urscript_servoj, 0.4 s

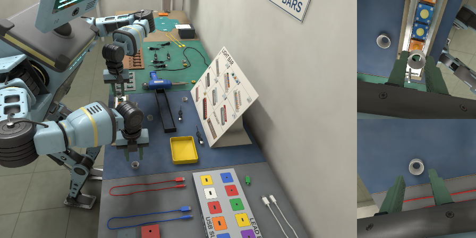R joints 139 61 -110 109 -85 81 -59, 492 -328 60, -1 0 -100, 96 27 -1, 38. L joints 133 16 -95 126 -83 83 35, 333 18 88, -1 0 -100, -96 -27 1, 27. Torso joints 304. Base. Camera 692 -895 770, -6 75 -66, 99 11 4
servoj([2.4174, 1.0614, -1.9258, 1.9097, -1.4922, 1.4147, -1.0272]) # right
rq_move(166) # right
servoj([2.3268, 0.2841, -1.6507, 2.1967, -1.4514, 1.4475, 0.6053]) # left
rq_move(193) # left
set_torso([0.304])
set_base([0.000, 0.000, 0.0000])

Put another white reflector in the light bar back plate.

servoj([2.3566, 1.0458, -1.9721, 1.8986, -1.5478, 1.3282, -1.0168]) # right
servoj([2.2679, 0.2752, -1.7157, 2.1976, -1.5447, 1.4132, 0.6182]) # left
rq_move(201) # left
set_torso([0.305])
